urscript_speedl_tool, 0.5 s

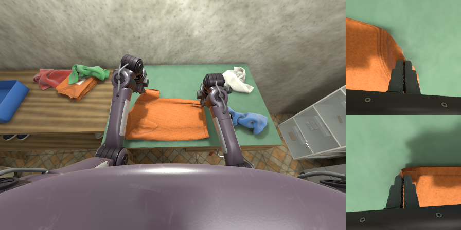R 163 589 418, 0 98 21, 3 21 -98, 2. L -165 541 461, -4 97 22, 17 -21 96, 1. Base. Head 0 60. Camera 628, 0 87 50, 100 0 0

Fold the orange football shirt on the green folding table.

speedl(in_tool([0.000, 0.000, 0.000, 0.00, 0.00, 0.00]), a=5) # right
rq_move(252) # right
speedl(in_tool([0.000, 0.000, 0.000, 0.00, 0.00, 0.00]), a=5) # left
rq_move(255) # left
set_base([0.000, 0.000, 0.000])
set_head([0.00, 0.00])
